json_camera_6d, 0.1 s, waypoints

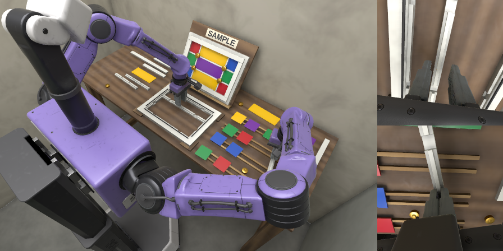R 335 115 863, -1 61 79, 89 36 -27, 5. L -37 -118 1065, -1 62 79, -63 60 -48, 30. Base. Camera 819, 0 -62 -79
{"right": {"position": [0.335, 0.115, 0.863], "rotation": [0.447, -0.702, 0.554, 0.894, 0.361, -0.265], "gripper": 0.005}, "left": {"position": [-0.037, -0.118, 1.065], "rotation": [0.773, 0.502, -0.387, -0.634, 0.603, -0.484], "gripper": 0.030}, "base": [0.000, 0.000, 0.000]}

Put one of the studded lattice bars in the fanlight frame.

{"right": {"position": [0.265, 0.080, 0.888], "rotation": [0.298, -0.753, 0.587, 0.954, 0.256, -0.156], "gripper": 0.000}, "left": {"position": [-0.094, -0.160, 1.070], "rotation": [0.773, 0.500, -0.390, -0.634, 0.594, -0.495], "gripper": 0.030}, "base": [0.000, 0.000, -0.001]}
